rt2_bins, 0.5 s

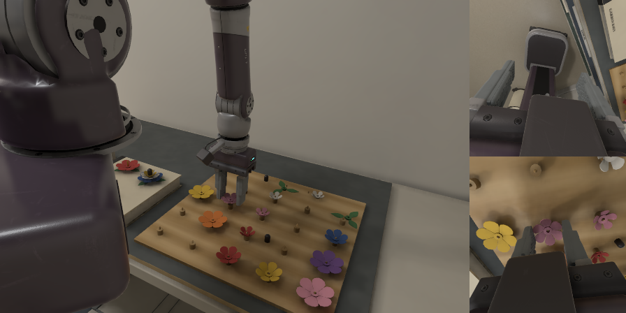R 293 -467 56, -1 1 -100, -78 -63 0, 42. L 350 28 276, 0 0 -100, 0 -100 0, 94. Base. Camera -285 -218 469, 82 -36 -44, -39 -92 4

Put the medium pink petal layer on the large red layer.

0 157 156 170 128 128 104 144 128 128 128 128 128 128 0 128 128 128
